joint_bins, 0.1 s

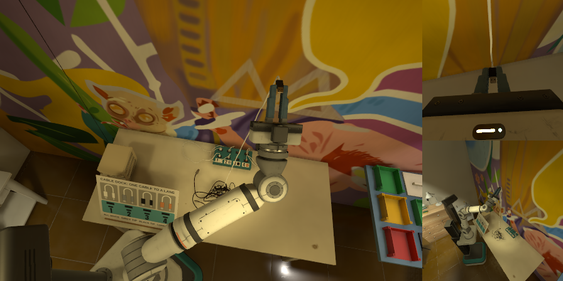R joints 25 6 66 124 58 -91, 577 -73 1762, 63 48 61, -61 79 1, 14. Torso joints 511. Base. Camera 173 -166 2194, 41 26 -87, 62 -78 6

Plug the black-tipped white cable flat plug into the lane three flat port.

128 128 128 128 128 128 0 128 128 128 128
